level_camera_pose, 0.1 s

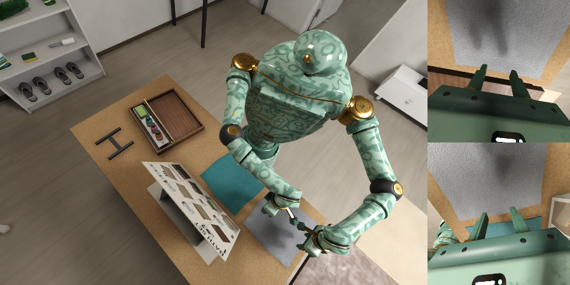R 323 873 153, 0 100 0, -72 0 -69, 48. L 460 880 19, 0 100 0, 73 0 69, 50. Base. Camera 1745, 9 88 46, 100 -10 0
R581718288500600500428500431048 L615720255500600500573500569050 B500500500

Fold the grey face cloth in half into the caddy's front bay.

R580720288500600499428500431048
